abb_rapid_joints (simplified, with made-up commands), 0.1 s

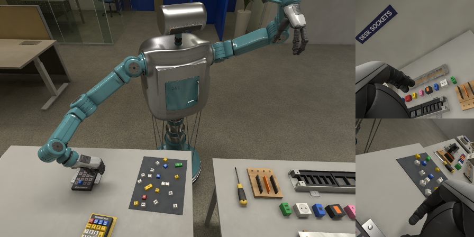R joints 24 63 -3 69 96 -98 -90, 392 -511 69, 0 -2 -100, 21 98 -2, 10, tips 15 29 124, 15 65 125, 7 43 69. L joints 134 55 -66 94 93 -115 40, 396 320 530, 0 0 -100, -100 0 0, 96, tips 15 12 123, 21 -106 124, 4 -106 125. Torso joints 353. Base. Camera 939 -332 819, -69 26 -68, 35 94 0
T_ROB_R: MoveAbsJ [24.3,62.6,-2.8,69.4,95.6,-98.0,-89.9], v10, fine, tool0;
T_ROB_R: g_MoveTo 9.8;
T_ROB_R: Set_thumb [15.0,29.1,124.3];
T_ROB_R: Set_index [15.0,64.7,125.1];
T_ROB_R: Set_middle [6.7,43.0,69.1];
T_ROB_L: MoveAbsJ [134.3,55.4,-66.3,94.2,93.4,-115.3,40.0], v10, fine, tool0;
T_ROB_L: g_MoveTo 96.0;
T_ROB_L: Set_thumb [15.1,12.0,123.1];
T_ROB_L: Set_index [21.2,-105.7,124.2];
T_ROB_L: Set_middle [4.1,-106.2,125.3];
Set_torso [352.5];
Set_base [0.0,0.0,0.0];

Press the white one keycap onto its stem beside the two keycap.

T_ROB_R: MoveAbsJ [23.6,59.8,-5.6,80.7,96.2,-97.6,-85.4], v500, fine, tool0;
T_ROB_R: g_MoveTo 9.9;
T_ROB_R: Set_thumb [15.2,29.0,124.6];
T_ROB_R: Set_index [14.7,64.6,125.1];
T_ROB_R: Set_middle [6.6,42.5,70.2];
T_ROB_L: MoveAbsJ [134.0,55.6,-66.3,94.6,93.4,-115.0,40.1], v20, fine, tool0;
Set_torso [354.3];
Set_base [0.0,0.1,0.0];
